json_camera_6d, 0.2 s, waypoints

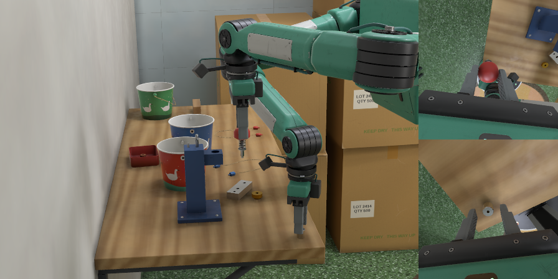R 219 203 1603, 3 95 32, 29 -31 90, 42. L 73 -20 1473, 4 95 31, -5 -31 95, 34. Base. Camera 734, -3 -95 -31
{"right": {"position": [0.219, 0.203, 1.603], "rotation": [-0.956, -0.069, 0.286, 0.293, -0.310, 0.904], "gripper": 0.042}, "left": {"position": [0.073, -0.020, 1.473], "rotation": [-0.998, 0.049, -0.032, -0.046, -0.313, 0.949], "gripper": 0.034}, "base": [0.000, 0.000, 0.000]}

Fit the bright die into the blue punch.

{"right": {"position": [0.220, 0.215, 1.607], "rotation": [-0.956, -0.069, 0.287, 0.294, -0.307, 0.905], "gripper": 0.042}, "left": {"position": [0.073, -0.020, 1.473], "rotation": [-0.998, 0.049, -0.032, -0.046, -0.313, 0.949], "gripper": 0.024}, "base": [0.000, 0.000, 0.000]}
